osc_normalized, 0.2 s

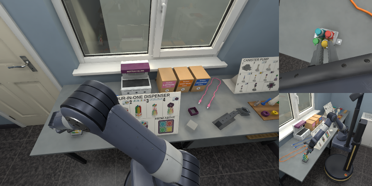R 365 516 125, 35 25 -90, 50 -87 -5, 14. Base. Head -6 49. Camera 18 147 774, 66 -7 -75, -10 -99 0

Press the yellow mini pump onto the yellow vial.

[-0.005, -0.001, -0.001, -0.032, 0.036, 0.000, 1.00, 0.000, 0.000, 0.000, 0.000, 0.000]
